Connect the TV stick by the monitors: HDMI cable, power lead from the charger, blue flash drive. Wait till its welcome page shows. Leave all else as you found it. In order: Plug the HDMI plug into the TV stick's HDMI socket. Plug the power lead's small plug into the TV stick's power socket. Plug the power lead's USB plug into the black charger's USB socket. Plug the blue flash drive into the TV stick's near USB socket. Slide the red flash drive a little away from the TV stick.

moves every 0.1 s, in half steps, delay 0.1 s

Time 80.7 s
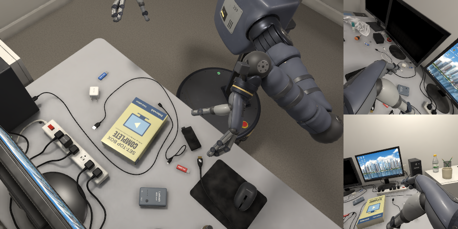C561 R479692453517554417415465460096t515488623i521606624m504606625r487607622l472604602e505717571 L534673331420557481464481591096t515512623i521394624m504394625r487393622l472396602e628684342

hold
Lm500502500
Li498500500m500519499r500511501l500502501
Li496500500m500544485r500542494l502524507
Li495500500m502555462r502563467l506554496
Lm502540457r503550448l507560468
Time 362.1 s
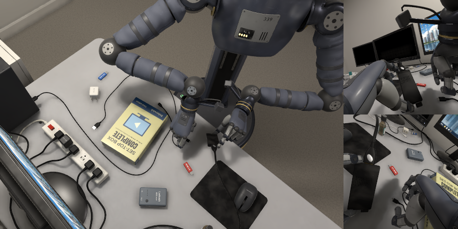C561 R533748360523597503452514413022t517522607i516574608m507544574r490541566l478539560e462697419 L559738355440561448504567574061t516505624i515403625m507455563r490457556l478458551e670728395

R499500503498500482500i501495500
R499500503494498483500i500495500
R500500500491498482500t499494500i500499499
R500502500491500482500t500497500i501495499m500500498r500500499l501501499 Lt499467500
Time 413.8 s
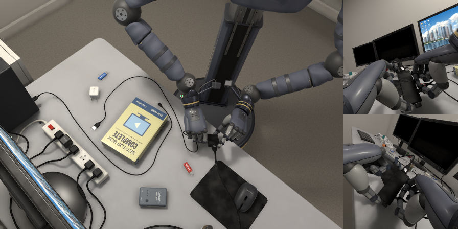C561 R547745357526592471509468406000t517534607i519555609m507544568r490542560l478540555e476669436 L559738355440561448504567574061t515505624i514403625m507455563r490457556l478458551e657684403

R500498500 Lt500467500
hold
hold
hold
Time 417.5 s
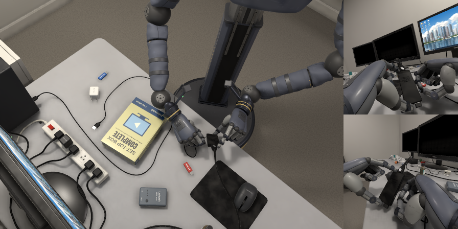C561 R548746356572568483514462408000t518534607i519554608m507544567r490542560l478540555e501686454 L559738355440560448504567574061t515505624i515403625m507455563r490457556l478458551e657684403

hold
hold
hold
R501500502
hold
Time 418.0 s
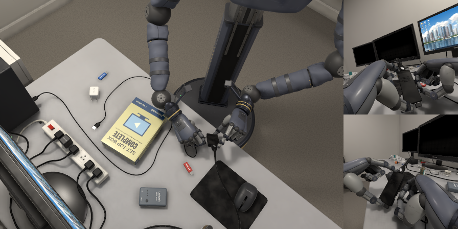C561 R548746356572568483514462408000t518534607i519554608m507544567r490542560l478540555e502686454 L559738355440561448504567574061t515505624i515403625m507455563r490457556l478458551e657684403

hold
R503498501
hold
R503500501
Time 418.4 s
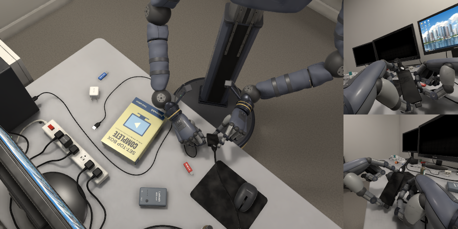C561 R548746357572568483514462409000t518534607i519554608m507544567r490542560l478540555e502686454 L559738355440561448504567574061t515505624i515403625m507455563r490457556l478458551e657684403

R504500500
hold
hold
hold
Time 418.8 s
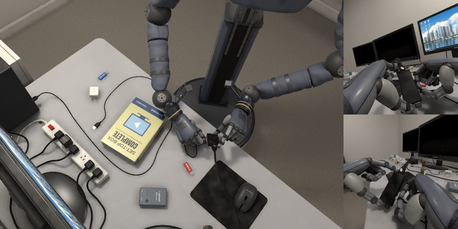C561 R549746357572568483514462408000t518534607i519554608m507544567r490542560l478540555e502686454 L559738355440561448504567574061t514505624i515403625m507455563r490457556l478458551e657684403

R498500501i500496498l501500499
R496500500t501505498i501495498m500500499r500500499
R496500500i501496498m500500498r499500498l500501498
Rt501504498i501497498m500500499r499500499l500500499
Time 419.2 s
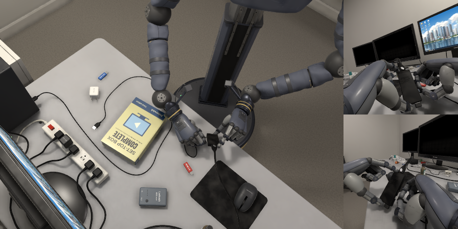C561 R548746357572568483514462409000t518534607i519554608m507544567r490542560l479540554e502686454 L559738355440561448504567574061t514505624i515403625m507455563r490457556l478458551e657684403

R498498501m500500501
R499498503r500500501l501500501
hold
R503500501
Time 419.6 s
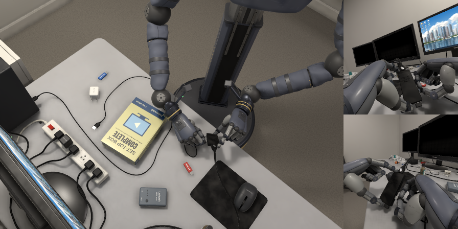C561 R548745357572568483514462409000t518534607i519555608m507544567r490542559l478540553e501686455 L559738355440560448504567574061t515505624i515403625m507455563r490457556l478458551e657684403

hold
R504500500
hold
hold
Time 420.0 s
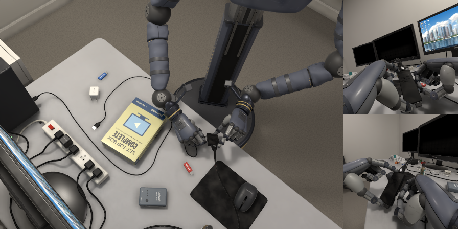C561 R548746357572568483514462408000t518534607i519554608m507544567r490542560l479541554e502686455 L559738355440561448504567574061t514505624i515403625m507455563r490457556l478458551e657684403

R503498501
hold
hold
Ri500496498
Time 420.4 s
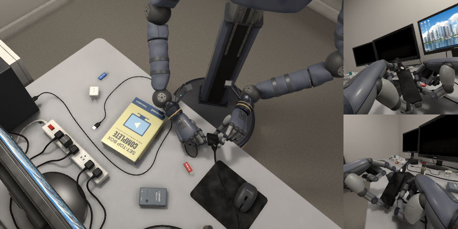C561 R549745357572568483514462409000t518534607i519554608m507544567r490542560l479541554e502686455 L559738355440561448504567574061t514505624i515403625m507455563r490457556l478458551e657684403

Rt501505498i500495498m500500499r500500499
R498500501t501506498m500500498r500500498l500500499
R496500500t501506497m500500497l500501498 Lt503467501
R494500501500504504500m500501498r500501498
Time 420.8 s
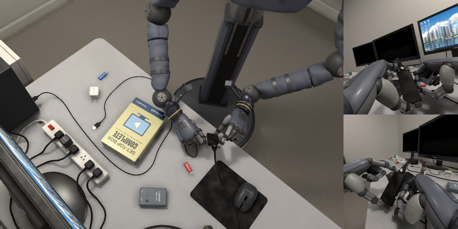C561 R549745357572568483514462409000t518534607i519554608m507544566r490542559l479541554e502686455 L559738355440561448504567574061t514505624i515403625m507455563r490457556l478458551e657684403

R494500501500506507500t501504498i501496498l500500499
R497500502500506507500i501497498m500500501r500500501l500499501
R498498501501506506500m500499503r500499502
Rl501499502
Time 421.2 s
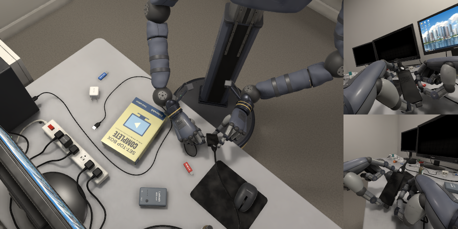C561 R547745357568570480512463408000t518534607i519554608m507545564r490543558l478541552e501685457 L559738355440561448504567574061t516505624i515403625m507455563r490457556l478458551e657684403

hold
R500500500
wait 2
Lt500466500
hold
R500500500499498503500
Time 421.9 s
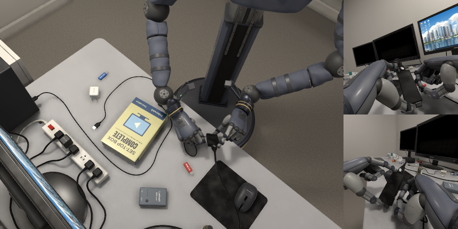C561 R547745357567571480511463408000t518534607i519554608m507544567r490542560l479540554e500685457 L559738355440560448504567574061t516505624i515403625m507455563r490457556l478458551e657684403

R502500499499494506500
R502500499499494506500
hold
hold
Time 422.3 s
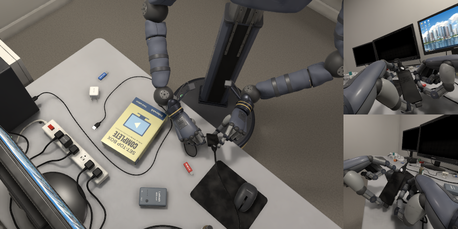C561 R548745357565573481515463408000t518534607i519554608m507544567r490542560l479540554e499685456 L559738355440561448504567574061t515505624i515403625m507455563r490457556l478458551e657684403

hold
R503500501
hold
R503498501
R503498501
R503500501
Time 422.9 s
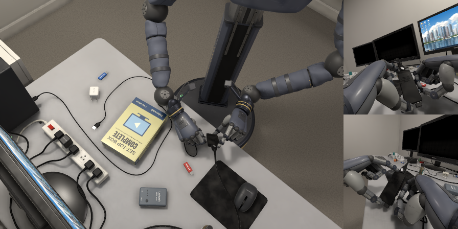C561 R548745357565573481515463408000t518534607i519554608m507544567r490542560l479540554e499685456 L559738355440561448504567574061t515505624i515403625m507455563r490457556l478458551e657684403

hold
hold
R500500500501500502500
R497500499501498502500
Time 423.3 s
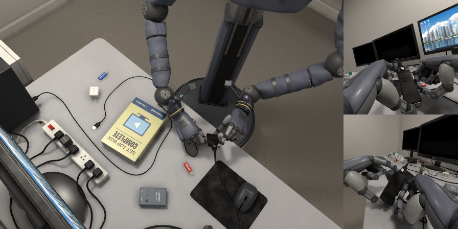C561 R548745357565573482515463408000t518534607i519554608m507544567r490542560l479540554e499685456 L559738355440561448504567574061t515505624i515403625m507455563r490457556l478458551e657684403

R494500499
hold
hold
hold
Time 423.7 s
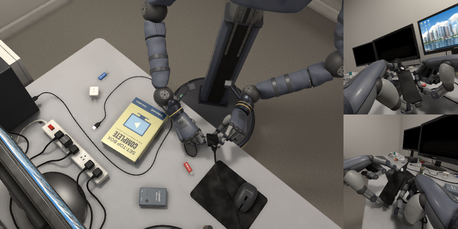C561 R548745357565574482516464408000t519534607i519554608m507544567r490542560l479540554e498684456 L559738355440560448504567574061t515505624i515403625m507455563r490457556l478458551e657684403

hold
R502500499
R503500498
hold
R503500501
R504500500
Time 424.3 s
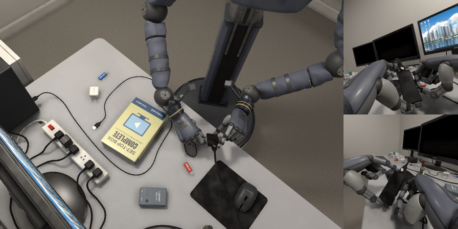C561 R548746357565574482516464408000t518534607i519554608m507544567r490542560l479540554e498685456 L559738355440561448504567574061t515505624i515403625m507455563r490457556l478458551e657684403

hold
hold
hold
hold
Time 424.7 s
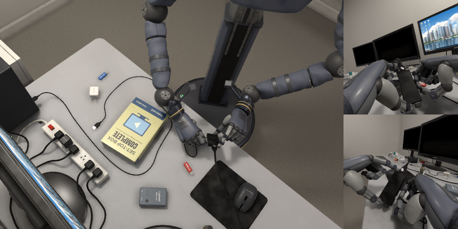C561 R548746356565574482516464408000t518534607i519554608m507544567r490542560l479540554e499685455 L559738355440561448504567574061t514505624i515403625m507455563r490457556l478458551e657684403

hold
hold
hold
hold
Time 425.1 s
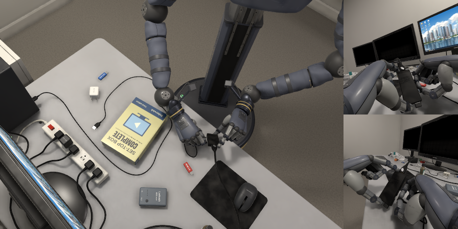C561 R548746356565574482516464408000t518534607i519554608m507544567r490542560l479540554e499685455 L559738355440561448504567574061t514505624i515403625m507455563r490457556l478458551e657684403

hold
hold
hold
hold
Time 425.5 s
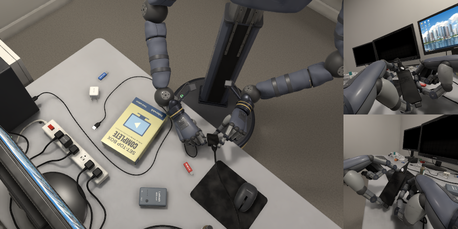C561 R548746356565574482516464408000t518534607i519554608m507544567r490542560l479540554e499685455 L559738355440561448504567574061t514505624i515403625m507455563r490457556l478458551e657684403

hold
hold
hold
hold
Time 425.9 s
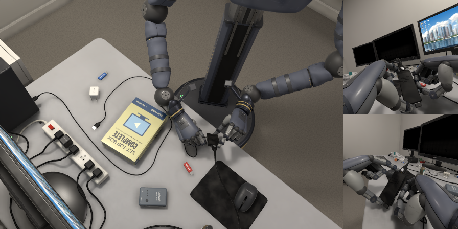C561 R548746356565574482516464408000t518534607i519554608m507544567r490542560l479540554e499685455 L559738355440561448504567574061t514505624i515403625m507455563r490457556l478458551e657684403

hold
hold
hold
hold
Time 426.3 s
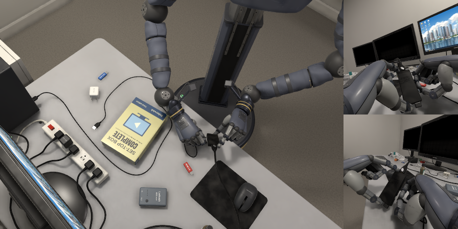C561 R548746356565574482516464408000t518534607i519554608m507544567r490542560l479540554e499685455 L559738355440561448504567574061t514505624i515403625m507455563r490457556l478458551e657684403

hold
Lt503467501
hold
hold
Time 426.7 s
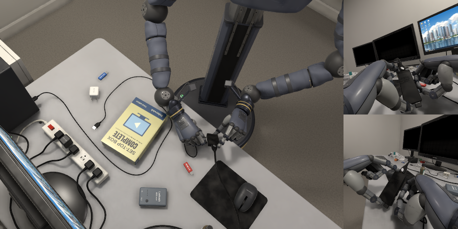C561 R548746356565574482516464408000t518534607i519554608m507544567r490542560l479540554e499685455 L559738355440561448504567574061t514505624i515403625m507455563r490457556l478458551e657684403

R498500501t499505498
R496500500t499505497i500496498
R494500501i500496499m500500499r500500499l500501499
Rt500504498i500497499l500501500
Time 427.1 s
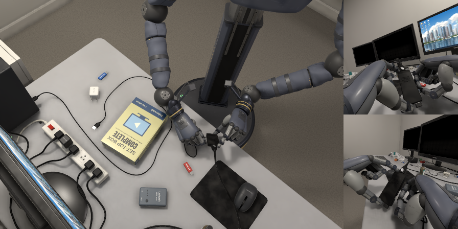C561 R548746357565574482516464408000t518534607i519555608m507544567r490542560l479540554e499685455 L559738355440561448504567574061t515505624i515403625m507455563r490457556l478458551e657684403

R498498501m500500501r500500501
Rl500500501
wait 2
R501500502
R503502501
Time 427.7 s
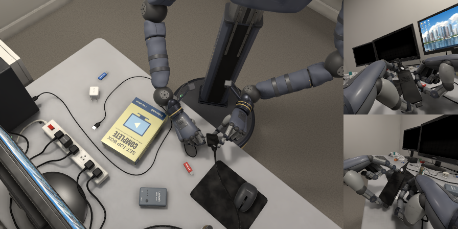C561 R547745357565574482516464408000t518534607i519555609m507544568r490542560l478541555e498684456 L559738355440560448504567574061t516505624i515403625m507455563r490457556l478458551e657684403

hold
R503500501 Lt500466500
R503498501
hold
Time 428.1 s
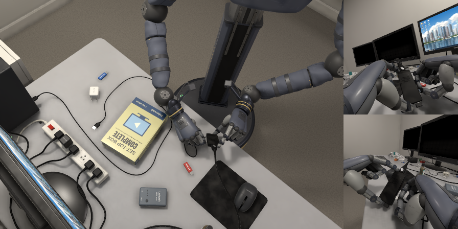C561 R548746357565574482516464408000t518534607i519555609m507544568r490542560l478541555e499685456 L559738355440561448504567574061t515505624i515403625m507455563r490457556l478458551e657684403

R503500501
hold
hold
hold
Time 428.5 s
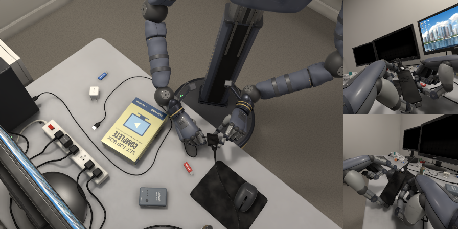C561 R548746357565574482516464408000t517534607i519555609m507544568r490542560l478541555e499685456 L559738355440561448504567574061t514505624i515403625m507455563r490457556l478458551e657684403

R497500499501504497500
R494500501500508493500
R495500503499514487500
R498502504500520481500
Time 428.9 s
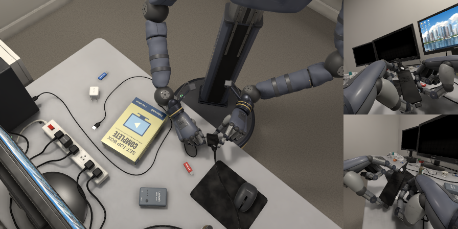C561 R548745357567571480511463408000t518534607i519555609m507544568r490542560l478541555e502686458 L559738355440561448504567574061t514505624i515403625m507455563r490457556l478458551e657684403

R498502504500522481500
R498502504499520484500
R499502503501512490500
hold
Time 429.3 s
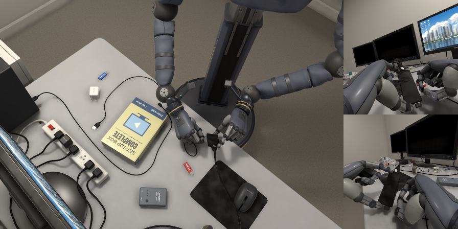C561 R547745357572562469492463407000t518534607i519555609m507544568r490542560l478541555e510688462 L559738355440560448504567574061t514505624i515403625m507455563r490457556l478458551e657684403

hold
R502500499
R504500500
R504500500
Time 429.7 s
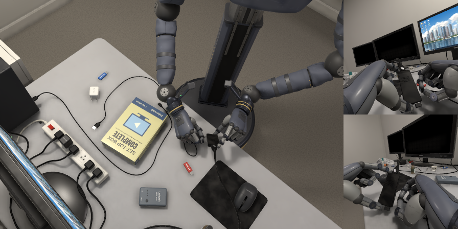C561 R547746357572562469492463407000t518534607i519555609m507544568r490542560l478541555e510688462 L559738355440561448504567574061t514505624i515403625m507455563r490457556l478458551e657684403

Rt500503499i501496498
R502500499
hold
hold
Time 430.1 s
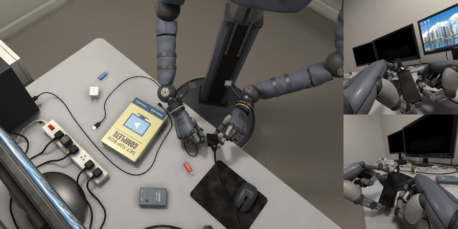C561 R548746357572562469492463407000t517534607i519554609m507544568r490542560l478541555e510688462 L559738355440561448504567574061t514505624i515403625m507455563r490457556l478458551e657684403

Lt502467501
hold
R498500501
R497498502
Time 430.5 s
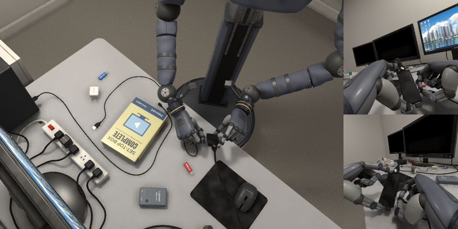C561 R548746357572562469492463407000t517534607i519554609m507544568r490542560l478541555e510688462 L559738355440561448504567574061t514505624i515403625m507455563r490457556l478458551e657684403

R498498504
R499498503
R501498502
hold
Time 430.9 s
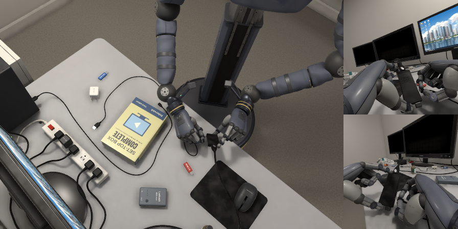C561 R548745357572562469492463407000t517534607i519554609m507544568r490542560l478541555e510687463 L559738355440561448504567574061t515505624i515403625m507455563r490457556l478458551e657684403

R503500501
R504500500
hold
hold
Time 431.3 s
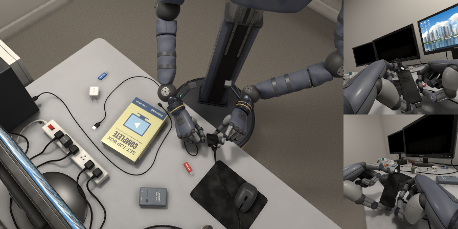C561 R548745357572562469492463407000t517534607i519554609m507544568r490542560l478541555e510688463 L559738355440561448504567574061t515505624i515403625m507455563r490457556l478458551e657684403

hold
hold
R503500501
hold
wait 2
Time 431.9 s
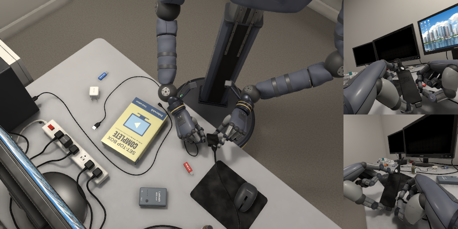C561 R548745357572562469492463407000t517534607i519554609m507544568r490542560l478541555e510688463 L559738355440561448504567574061t515505624i515403625m507455563r490457556l478458551e657684403

R497500499
R496500500
R494500499
R494502499
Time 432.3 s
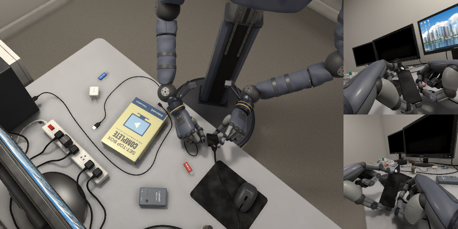C561 R548745357572562469492463407000t517534607i519554609m507544568r490542560l478541555e510688463 L559738355440561448504567574061t515505624i515403625m507455563r490457556l478458551e657684403

R499502498
hold
R504500500
hold
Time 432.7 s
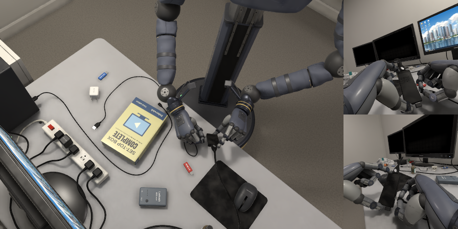C561 R548746357572562469492463407000t517534607i519554609m507544568r490542560l478541555e510688462 L559738355440560448504567574061t515505624i515403625m507455563r490457556l478458551e657684403

R503498501
hold
hold
hold
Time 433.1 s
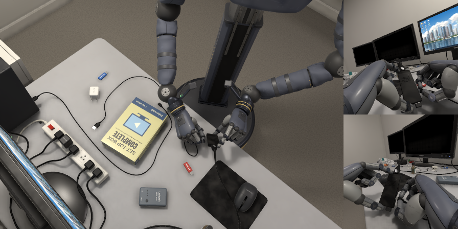C561 R548745357572562469492463407000t517534607i519554609m507544568r490542560l478541555e511688462 L559738355440561448504567574061t515505624i515403625m507455563r490457556l478458551e657684403

R503502501
hold
R503500501
hold
hold
